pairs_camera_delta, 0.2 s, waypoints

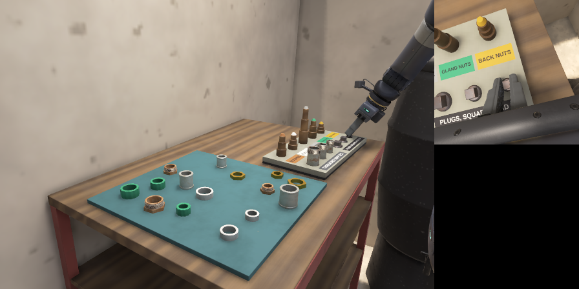R 457 -45 1071, -40 71 59, 63 -26 73, 13. Base. Camera 1168, 0 -95 -32

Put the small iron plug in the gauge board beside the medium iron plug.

position x=-1 y=+2 z=+0 rotation rx=-0.6 ry=+0.0 rz=-0.3 grip=-12 | base forward=+0 left=+0 turn_left=+0.0
